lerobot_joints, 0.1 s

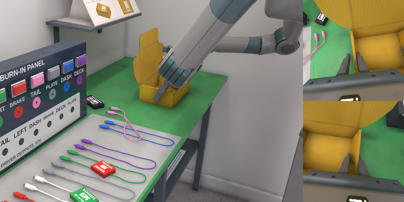R joints 10 30 -34 95 18 -59 24, 586 -246 26, 49 10 -86, 20 -98 -1, 26. L joints 31 7 -73 87 5 -87 83, 543 -27 42, 44 10 -89, 20 -98 0, 26. Torso joints 930. Base. Camera -193 1144 629, 50 -77 -40, -82 -57 7
{"right_j1.pos": 10.1, "right_j2.pos": 29.7, "right_j3.pos": -33.9, "right_j4.pos": 95.5, "right_j5.pos": 18.4, "right_j6.pos": -59.2, "right_j7.pos": 24.2, "right_grip.pos": 21, "left_j1.pos": 30.8, "left_j2.pos": 7.0, "left_j3.pos": -73.4, "left_j4.pos": 86.9, "left_j5.pos": 4.6, "left_j6.pos": -86.6, "left_j7.pos": 83.1, "left_grip.pos": 20, "t1.pos": 930.1, "forward.pos": 0.0, "left.pos": 0.0, "turn_left.pos": 0.0}

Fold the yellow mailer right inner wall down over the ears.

{"right_j1.pos": 10.3, "right_j2.pos": 29.8, "right_j3.pos": -34.0, "right_j4.pos": 95.5, "right_j5.pos": 18.7, "right_j6.pos": -59.8, "right_j7.pos": 24.2, "right_grip.pos": 13, "left_j1.pos": 35.1, "left_j2.pos": 6.9, "left_j3.pos": -67.7, "left_j4.pos": 91.4, "left_j5.pos": 16.9, "left_j6.pos": -94.7, "left_j7.pos": 77.8, "left_grip.pos": 20, "t1.pos": 930.0, "forward.pos": 0.0, "left.pos": 0.0, "turn_left.pos": 0.0}
